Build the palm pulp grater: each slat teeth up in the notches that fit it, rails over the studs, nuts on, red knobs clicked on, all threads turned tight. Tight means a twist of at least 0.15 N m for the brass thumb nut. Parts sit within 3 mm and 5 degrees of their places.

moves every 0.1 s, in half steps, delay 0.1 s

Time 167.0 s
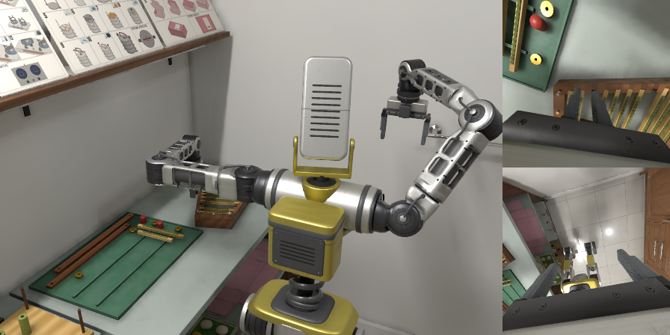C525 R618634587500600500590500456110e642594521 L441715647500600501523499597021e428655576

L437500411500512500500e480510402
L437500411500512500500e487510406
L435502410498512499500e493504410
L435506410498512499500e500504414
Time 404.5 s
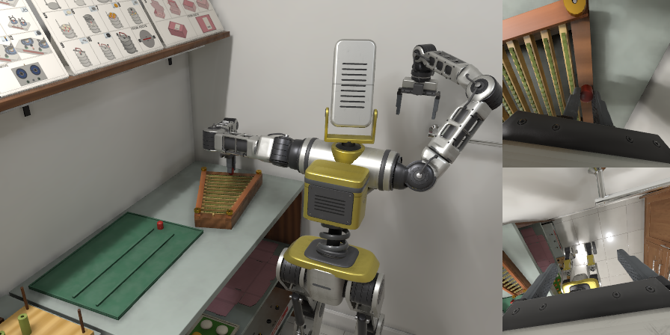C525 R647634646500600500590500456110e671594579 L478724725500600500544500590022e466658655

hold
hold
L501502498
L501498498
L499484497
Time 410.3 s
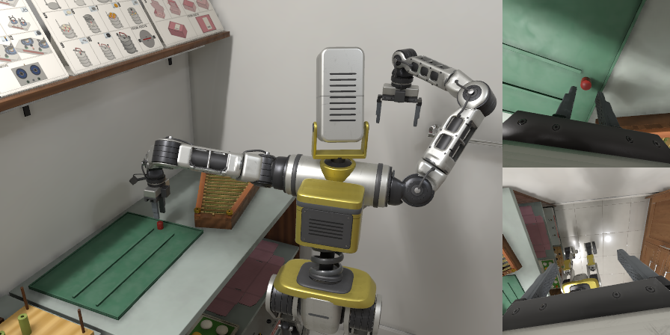C525 R624634626500600500595500470110e658594564 L414725627500600500530500595036e440635568

L500512500
L500504500
hold
hold
hold
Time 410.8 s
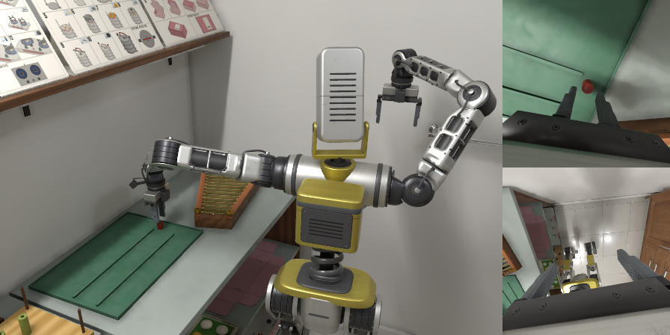C525 R624634626500600500595500470110e658594564 L414727626500600500530500595036e439636569

L498508503
L497518505
L500528504500502500500
L501532503
L499528502
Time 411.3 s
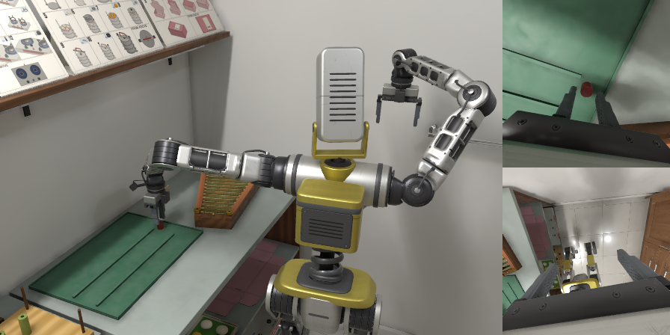C525 R624634626500600500595500470110e658594564 L414731627500600500530500595036e439638572

L500518500
L500508500
hold
L500500500
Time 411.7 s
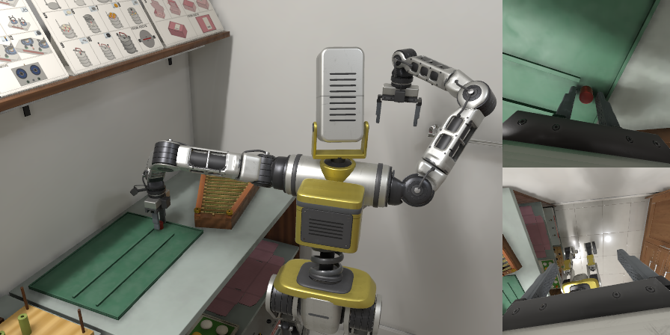C525 R624634626500600500595500470110e658594564 L414735627500600500530500595036e439639573

L500500500500500500464
hold
hold
hold
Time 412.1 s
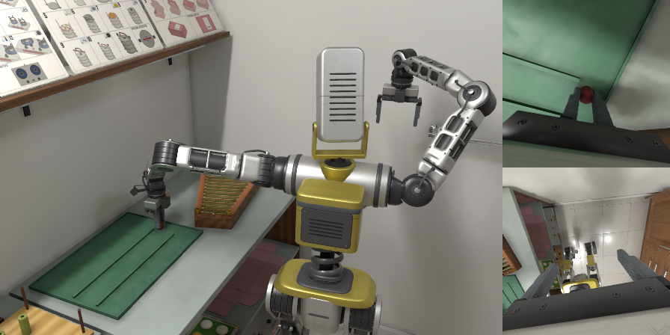C525 R624634626500600500595500470110e658594564 L414735627500600500530500595022e439639573

hold
hold
L500490500
L500474500
L503456499
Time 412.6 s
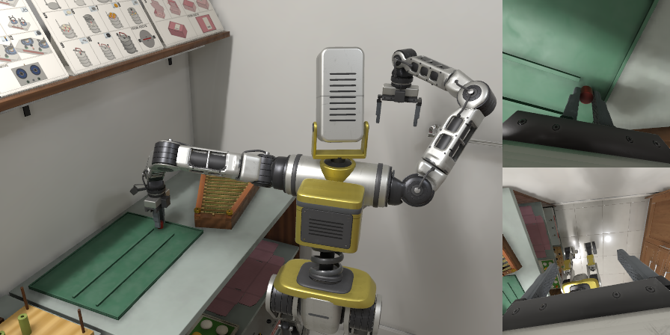C525 R624634626500600500595500470110e658594564 L414733627500600500530500595022e439639572

L511440502
L530428504
L554424507
L579440508e511476469
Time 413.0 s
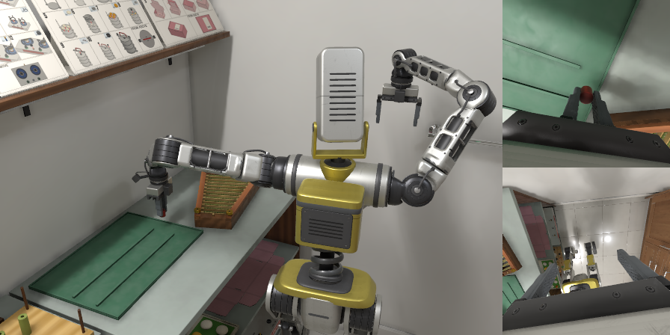C525 R624634626500600500595500470110e658594564 L419719628500600500530500595022e440634567

L596464511
L604484513
L607496513
L606500514
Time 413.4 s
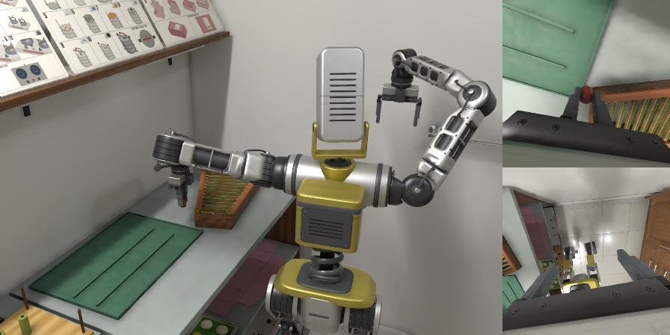C525 R624634626500600500595500470110e658594564 L440712630499600500530500595022e442629564

L601500511
L585500509
L568502508
L543506507
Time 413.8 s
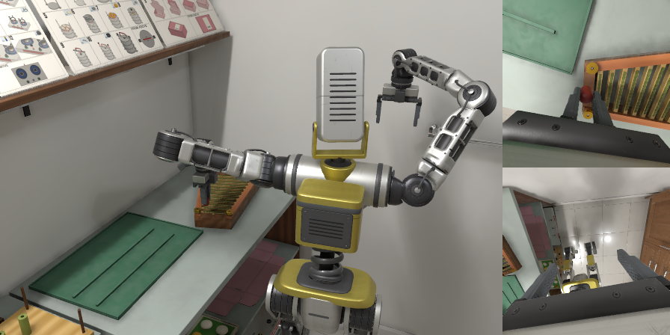C525 R624634626500600500595500470110e658594564 L460712633500600500530500595022e442629568

L521506503
L509504501
hold
hold
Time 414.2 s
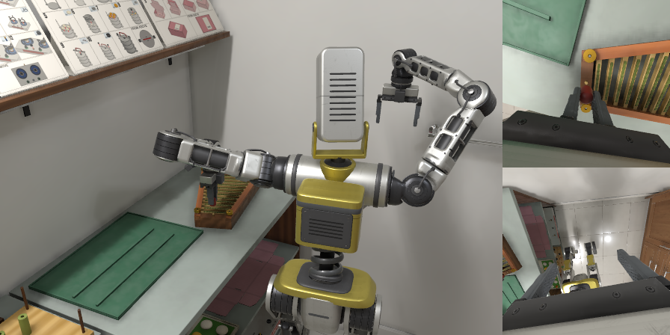C525 R624634626500600500595500470110e658594564 L464713633500600500530500595022e441630571

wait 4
L500510500
L498520499
L497528501
L500532500
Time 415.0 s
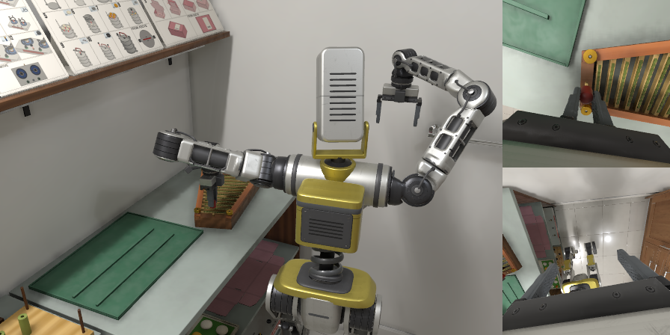C525 R624634626500600500595500470110e658594564 L464716633500600500530500595022e441630572

L502528501
L500518500
L500508500
hold
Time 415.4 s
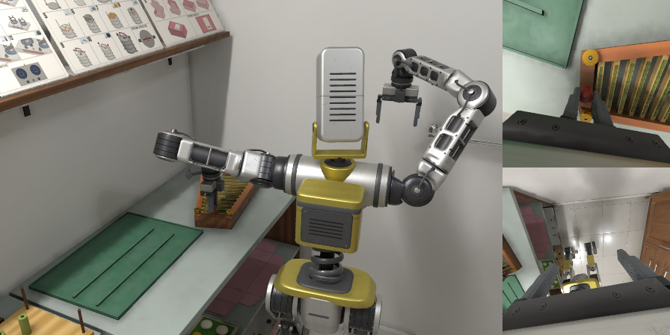C525 R624634626500600500595500470110e658594564 L464721633500600500530500595022e440632574

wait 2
L500502500
hold
L500506500
L500508500
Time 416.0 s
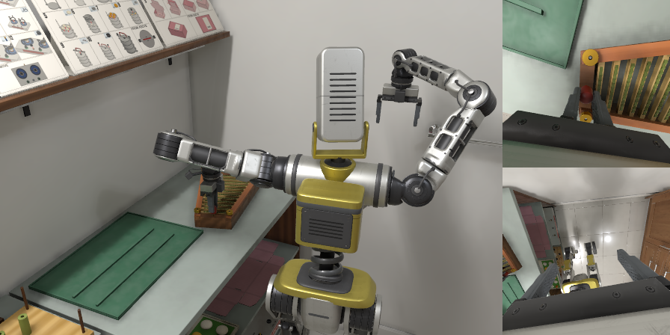C525 R624634626500600500595500470110e658594564 L464721633500600500530500595022e440632575

L500508500
L500508500
L500510500
L500510500
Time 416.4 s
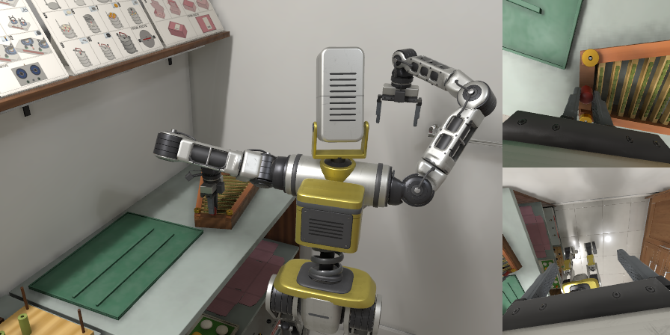C525 R624634626500600500595500470110e658594564 L464723633500600500530500595022e440632576

L500508500
L500508500
L500506500
hold
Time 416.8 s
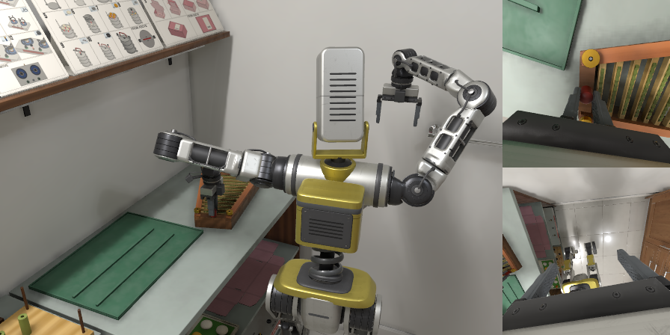C525 R624634626500600500595500470110e658594564 L464725633500600500530500595022e440633576

hold
L500500500
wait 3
L500502500500500500510
hold
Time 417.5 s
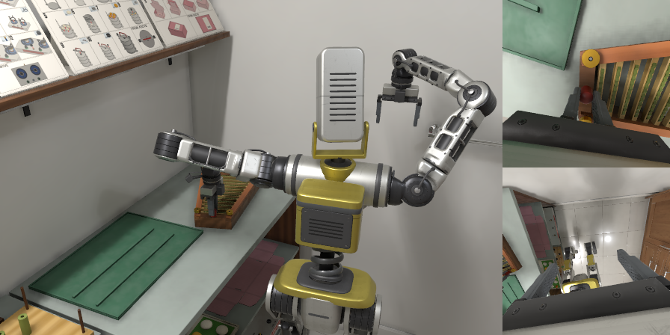C525 R624634626500600500595500470110e658594564 L464725633500600500530500595023e440633576

hold
hold
L500498500
L500494500
L500488500
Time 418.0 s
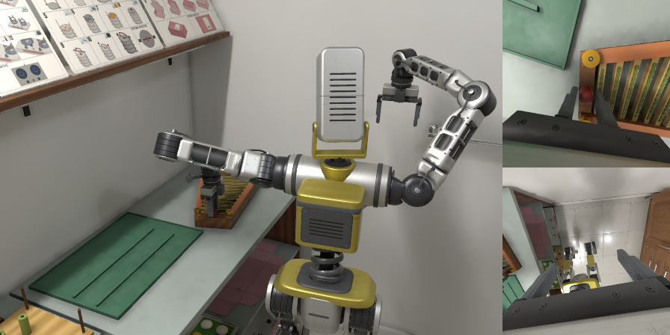C525 R624634626500600500595500470110e658594564 L464725633500600500530500595032e440633576

L502478501
L500474500
L500480500
L500488500
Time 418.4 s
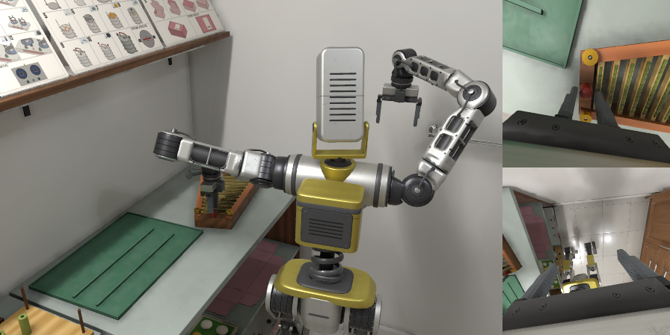C525 R624634626500600500595500470110e658594564 L464720633500600500530500595032e440631574

L500496500
hold
L500500500500498500468
hold
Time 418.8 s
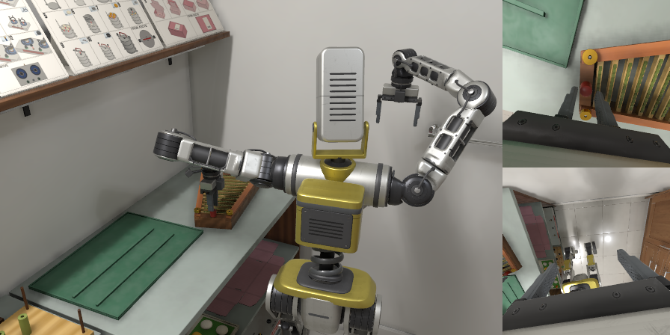C525 R624634626500600500595500470110e658594564 L464719633500600500530500595032e440631574

hold
hold
L500502500
L500508500
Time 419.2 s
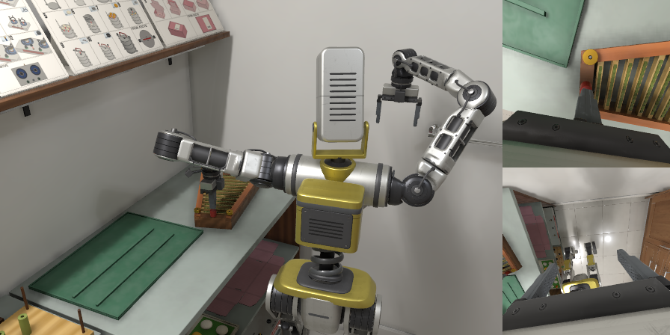C525 R624634626500600500595500470110e658594564 L464719633500600500530500596000e440631574

L500514500
L500518500
L500522500
L500524500
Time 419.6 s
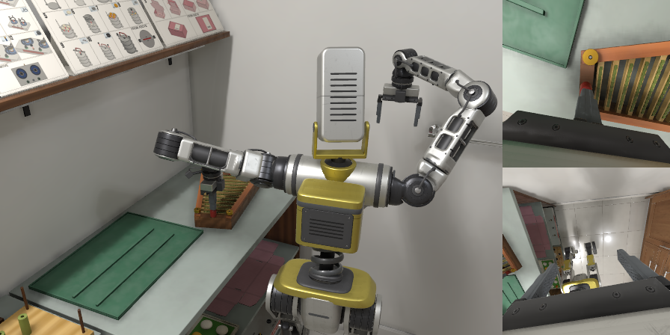C525 R625634625500600500595501470110e658594564 L464720633499600500530500596000e440631575

L500522500
L500512500
L500498500498502499532
L500494500
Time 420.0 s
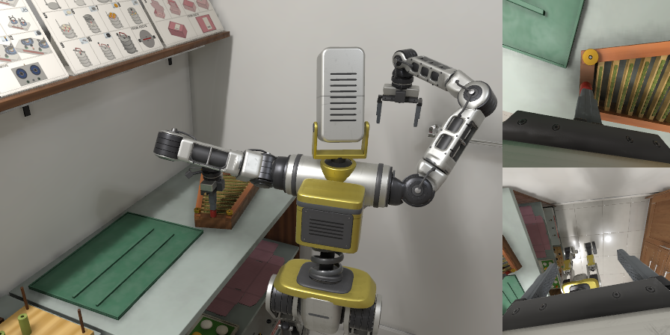C525 R624634626500600500595500470110e658594564 L464720633500600500530500595003e440631574

hold
hold
hold
L499508502
L500520500
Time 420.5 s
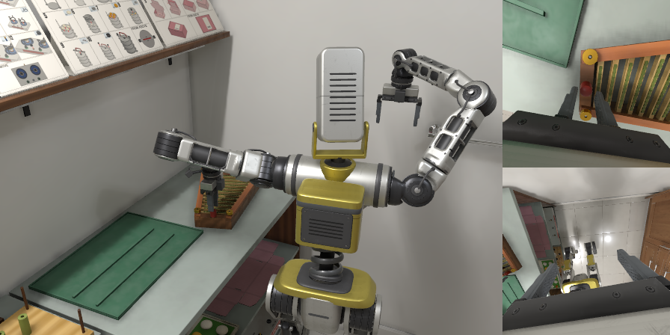C525 R624634626500600500595500470110e658594564 L464720633500600500530500595032e440631575

L500524500
L500520500
L500512500
hold
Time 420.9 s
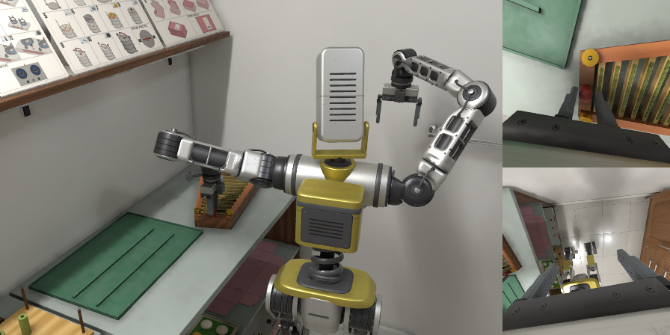C525 R624634626500600500595500470110e658594564 L464724633500600500530500595032e440632576

hold
L500500500500500500468
hold
hold
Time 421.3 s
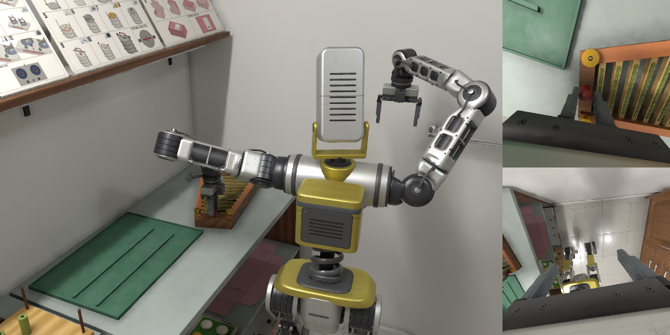C525 R624634626500600500595500470110e658594564 L464724633500600499530501595022e440632577

hold
L500500500
L500498500
L500496500
hold
hold
hold
L500500500
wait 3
L500500500500500500510
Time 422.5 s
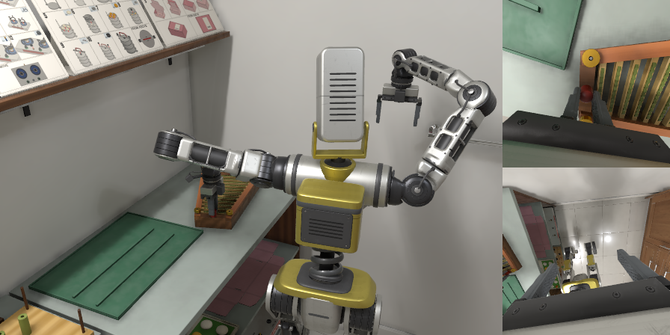C525 R624634626500600500595500470110e658594564 L464724633500600500530500595022e440632577

hold
hold
hold
L500496500
L500486500
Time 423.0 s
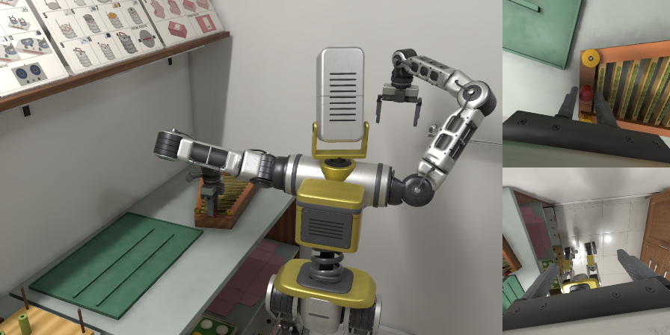C525 R624634626500600500595500470110e658594564 L464724633500600500530500595032e440632577

L500476500
L500468500
L500462500500500500540
L500452500500500500540
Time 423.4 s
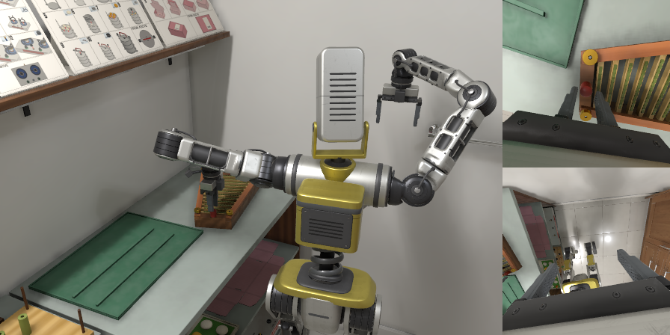C525 R624634626500600500595500470110e658594564 L464718633500600500530500595032e441631574

L500444500500500500536
L500432500
L500426500
L500436500
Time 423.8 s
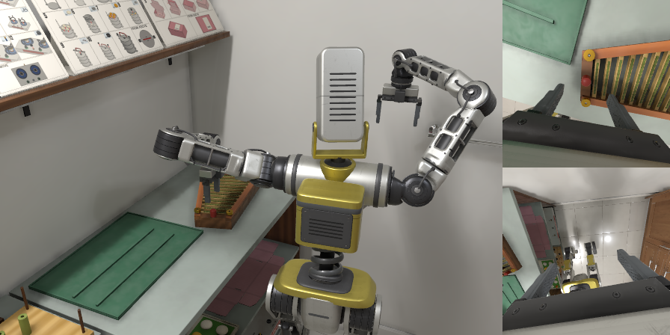C525 R624634626500600500595500470110e658594564 L464705633500600500530500595080e442628569

L500450500
L500466500
L500480500
hold
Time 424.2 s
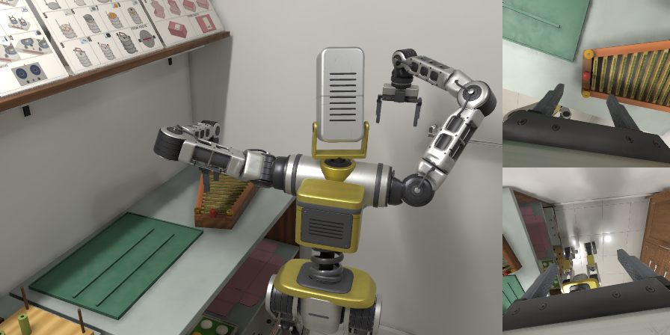C525 R624634626500600500595500470110e658594564 L464695633500600500530500595080e443626566

hold
L500500500
hold
hold
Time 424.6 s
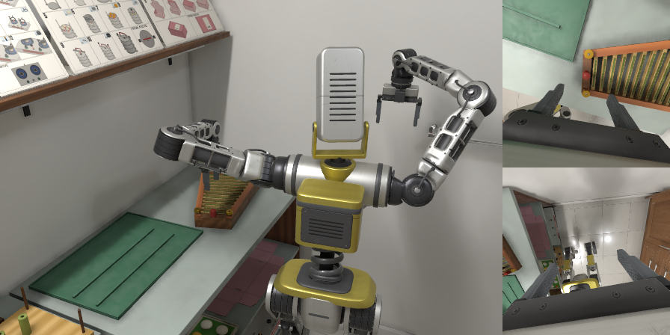C525 R624634626500600500595500470110e658594564 L464694633500600500530500595080e443626566

hold
hold
hold
hold
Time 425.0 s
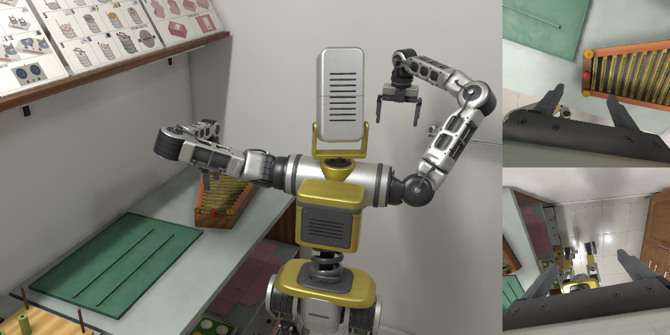C525 R624634626500600500595500470110e658594564 L464694633500600500530500595080e443626566

done
